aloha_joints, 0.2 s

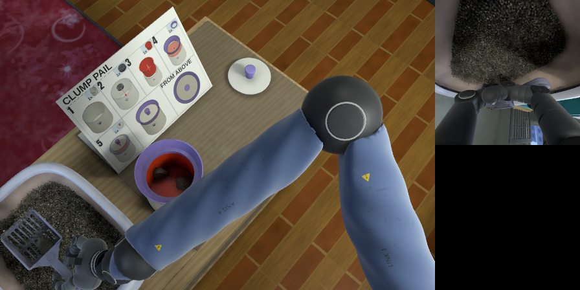R joints 124 16 -122 115 -33 -15 52, 781 167 147, 51 45 -74, -70 72 -5, 0, tips 0 -3 165, 15 -23 123, -15 32 178. Torso joints 531. Base. Camera 445 -27 1173, 30 -26 -92, -65 -76 0
[2.166, 0.280, -2.130, 2.013, -0.579, -0.265, 0.905, 0.00, 0.000, -0.003, 0.165, 0.015, -0.023, 0.123, -0.015, 0.032, 0.178, 0.531, 0.000, 0.000, 0.000]

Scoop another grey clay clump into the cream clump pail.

[2.174, 0.324, -2.138, 2.015, -0.574, -0.190, 0.894, 0.00, 0.000, 0.003, 0.162, 0.015, -0.022, 0.123, -0.015, 0.014, 0.173, 0.531, 0.000, 0.001, 0.003]
